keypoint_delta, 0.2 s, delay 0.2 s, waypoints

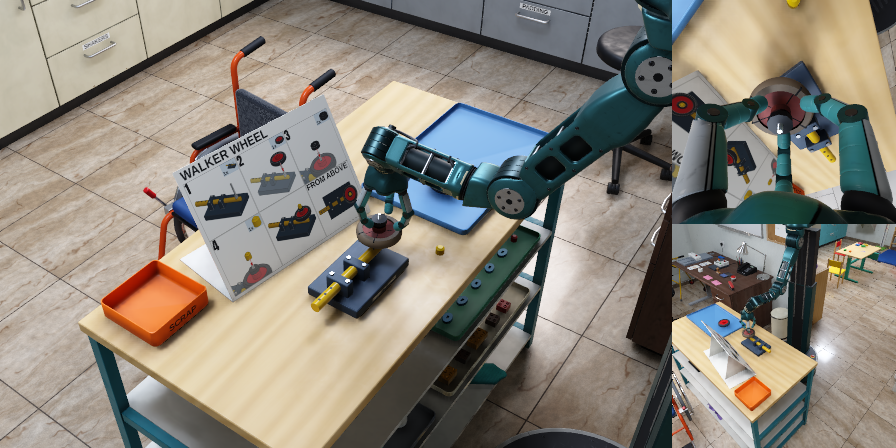R 82 1075 1296, -1 100 1, -22 1 -98, 48, tips 0 -31 152, 27 15 152, -31 18 153. Base. Camera 1201, -1 64 77, 100 2 0

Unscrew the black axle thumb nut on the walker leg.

R496500477500500494504500502t500500500i500500500m507496498 B500500500
